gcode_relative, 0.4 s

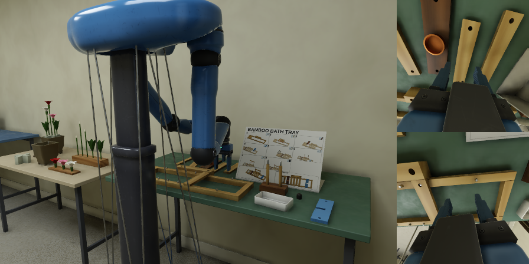R 329 -155 894, -1 1 -100, 11 -99 -1, 56. L 571 -6 864, 0 0 -100, 2 -100 0, 56. Base. Camera -860 -769 1306, 83 53 -17, 53 -85 -2

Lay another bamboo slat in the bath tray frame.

T1 G91 G1 X9.4 Y-21.2 Z-2.8 A-0.1 B-0.1 C1.1 S56.2
T2 G91 G1 X0.3 Y-0.3 Z-0.3
